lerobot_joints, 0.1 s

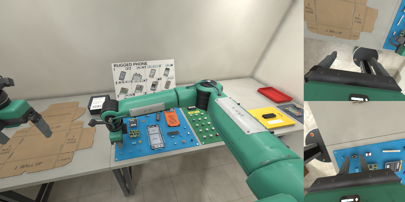R joints 86 10 -96 99 -95 84 0, 492 72 32, 0 0 -100, 100 0 0, 30. L joints 104 69 -83 125 -74 104 -121, 432 324 236, 0 0 -100, 0 -100 0, 110. Torso joints 604. Base. Camera 140 -14 554, 77 -15 -62, -19 -98 0
{"right_j1.pos": 86.3, "right_j2.pos": 9.8, "right_j3.pos": -96.1, "right_j4.pos": 99.1, "right_j5.pos": -94.9, "right_j6.pos": 83.7, "right_j7.pos": -0.4, "right_grip.pos": 27, "left_j1.pos": 104.3, "left_j2.pos": 69.3, "left_j3.pos": -82.6, "left_j4.pos": 125.5, "left_j5.pos": -73.6, "left_j6.pos": 103.8, "left_j7.pos": -121.5, "left_grip.pos": 100, "t1.pos": 604.0, "forward.pos": 0.0, "left.pos": 0.0, "turn_left.pos": 0.0}

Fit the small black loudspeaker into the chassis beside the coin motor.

{"right_j1.pos": 86.2, "right_j2.pos": 9.8, "right_j3.pos": -96.1, "right_j4.pos": 99.2, "right_j5.pos": -95.0, "right_j6.pos": 83.6, "right_j7.pos": -0.3, "right_grip.pos": 27, "left_j1.pos": 104.3, "left_j2.pos": 69.3, "left_j3.pos": -82.6, "left_j4.pos": 125.5, "left_j5.pos": -73.6, "left_j6.pos": 103.7, "left_j7.pos": -121.5, "left_grip.pos": 100, "t1.pos": 604.0, "forward.pos": 0.0, "left.pos": 0.0, "turn_left.pos": 0.0}
